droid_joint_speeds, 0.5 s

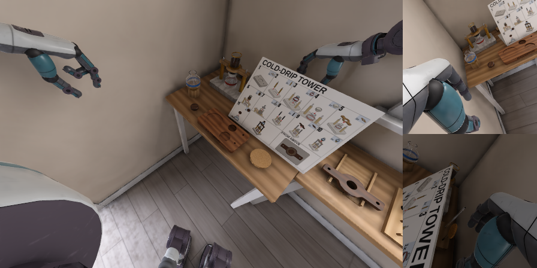R joints 98 51 -57 96 76 -61 -7, 843 -218 220, 16 2 -99, 71 70 13, 69, tips 21 13 153, 30 103 155, 6 103 155. L joints -6 62 69 136 92 -88 2, 420 479 293, 0 0 -100, -94 35 0, 22, tips 21 -29 154, 22 -87 155, 9 -55 93. Torso joints 379. Base. Camera 219 25 556, 52 19 -83, 35 -94 0

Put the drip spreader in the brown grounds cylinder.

[-0.34, 0.44, 0.11, 0.20, 0.09, 0.35, -0.18, 0.42, 0.000, 0.000, 0.000, 0.000, 0.000, 0.000, 0.000, 0.000, 0.000, 0.00, 0.00, 0.00, 0.00, 0.00, 0.00, 0.00, 0.82, 0.000, 0.000, 0.000, 0.000, 0.000, 0.000, 0.000, 0.000, 0.000, -0.002, 0.000, 0.000, 0.000]
